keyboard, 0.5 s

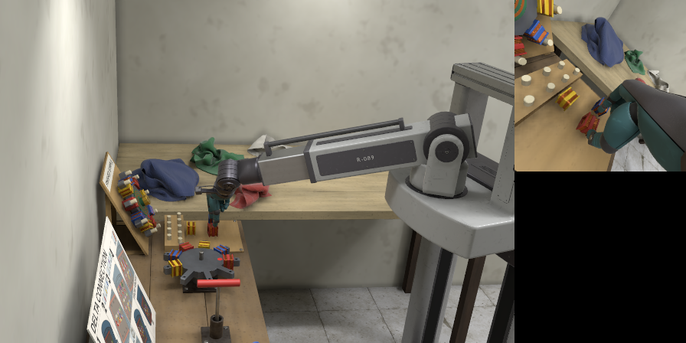R -75 930 1748, 0 100 0, -27 0 96, 18, tips 15 21 122, 15 74 123, 6 36 86, -9 32 78, -19 32 70. Base. Camera 986, 3 40 92, 100 -7 0

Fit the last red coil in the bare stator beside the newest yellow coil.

> a1 f22 w1 x1
